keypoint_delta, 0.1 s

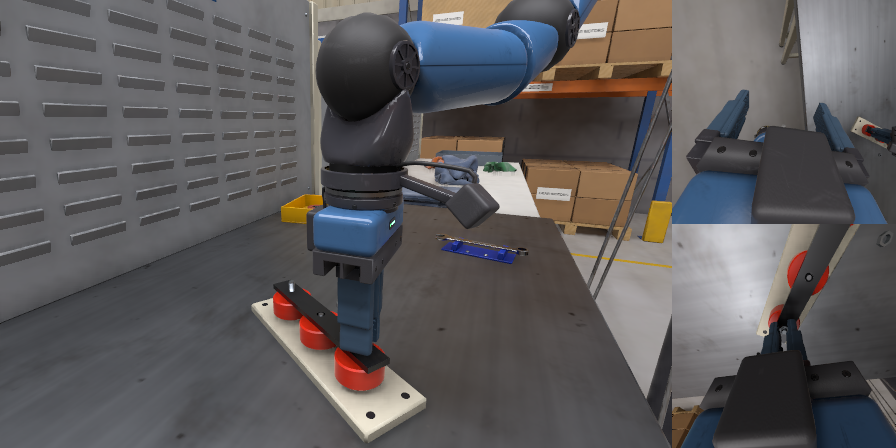R 23 187 288, 0 100 0, 39 0 92, 12. L 295 -35 -9, -35 86 -36, -76 -4 64, 94. Base. Camera 248, 0 28 96, 100 0 0

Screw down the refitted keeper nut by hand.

R500500500497500516503500482 L500500500 B500500500
